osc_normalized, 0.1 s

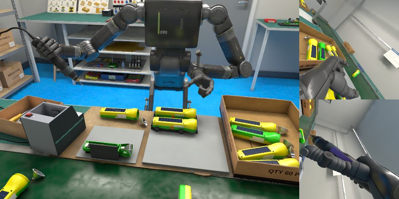R 520 -463 1049, 100 3 -8, 2 82 58, 14, tips 122 3 31, 19 34 84, 5 30 82, -12 27 80, -23 30 83. L 443 115 916, 85 -52 -5, -52 -86 0, 55, tips 14 1 125, 15 -94 125, 6 -44 74, -10 -40 66, -21 -39 60. Camera 1252 2 1322, -86 -9 -50, -10 99 1

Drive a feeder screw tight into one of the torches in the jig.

[0.012, 0.132, 0.012, -0.237, -0.014, 0.044, 0.76, -0.005, -0.008, -0.009, 0.000, 0.000, 0.000, 0.000, 0.000, 0.000, -0.006, 0.003, 0.000, 0.000, 0.000, 0.000, 0.000, 0.000, 0.000, 0.000, 0.000, 0.000, -0.14, 0.000, 0.000, 0.000, 0.000, 0.000, 0.000, 0.000, 0.000, 0.000, 0.000, 0.000, 0.000, 0.000, 0.000, 0.000]
